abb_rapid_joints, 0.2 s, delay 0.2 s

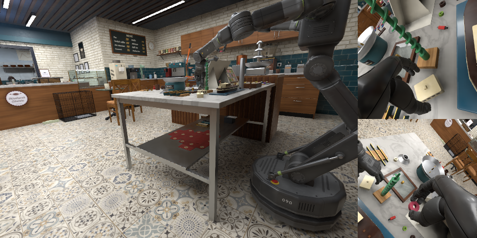R joints 103 15 -92 85 -108 70 -123, 547 37 1113, 0 0 -100, 95 31 0, 17, tips 15 27 125, 24 58 126, 6 61 125, -10 43 56, -22 42 51. L joints 73 39 -89 60 112 -46 -49, 595 230 864, 0 -1 -100, -56 83 0, 73, tips 15 -2 125, 24 -90 125, 6 -91 125, -10 -40 66, -22 -39 59. Torso joints 343. Base. Camera -9 1212 934, 63 -73 -27, -77 -64 -4
T_ROB_R: MoveAbsJ [103.4,15.1,-92.2,84.9,-107.9,69.8,-123.3], vmax, fine, tool0;
T_ROB_R: g_MoveTo 17.4;
T_ROB_R: Set_thumb [14.6,27.3,125.0];
T_ROB_R: Set_index [24.3,58.4,126.0];
T_ROB_R: Set_middle [6.2,60.9,125.4];
T_ROB_R: Set_ring [-10.1,43.1,55.7];
T_ROB_R: Set_little [-22.0,41.9,50.9];
T_ROB_L: MoveAbsJ [73.1,38.9,-88.9,59.6,111.6,-46.2,-49.0], vmax, fine, tool0;
T_ROB_L: g_MoveTo 73.5;
T_ROB_L: Set_thumb [15.2,-2.1,124.6];
T_ROB_L: Set_index [23.7,-90.5,125.2];
T_ROB_L: Set_middle [6.5,-90.6,125.4];
T_ROB_L: Set_ring [-9.9,-40.1,65.6];
T_ROB_L: Set_little [-21.6,-39.3,59.2];
Set_torso [342.8];
Set_base [0.0,0.0,0.0];

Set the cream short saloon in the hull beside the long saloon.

T_ROB_R: g_MoveTo 2.4;
T_ROB_R: Set_thumb [16.6,39.3,122.1];
T_ROB_R: Set_index [22.8,51.7,123.9];
T_ROB_R: Set_middle [5.8,56.3,123.7];
T_ROB_R: Set_ring [-10.2,43.4,55.6];
T_ROB_R: Set_little [-21.6,41.9,50.8];
T_ROB_L: MoveAbsJ [71.9,37.9,-88.1,57.7,112.1,-46.2,-51.4], vmax, fine, tool0;
T_ROB_L: g_MoveTo 73.4;
T_ROB_L: Set_thumb [15.3,-2.2,124.6];
T_ROB_L: Set_middle [6.4,-90.5,125.3];
T_ROB_L: Set_ring [-9.9,-40.2,65.8];
T_ROB_L: Set_little [-21.4,-39.6,59.0];
Set_base [0.0,-0.1,0.0];
